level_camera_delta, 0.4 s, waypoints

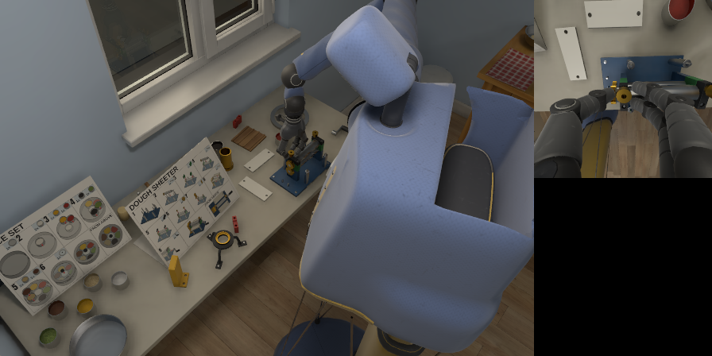R 101 1364 1279, -1 100 0, 74 0 68, 26, tips 0 -25 176, 15 24 178, -15 24 178. Base. Camera 1523, 0 77 64, 100 0 0

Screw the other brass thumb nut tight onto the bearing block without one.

R501500499500416500490t500505500i500496500m500495500 B500500500
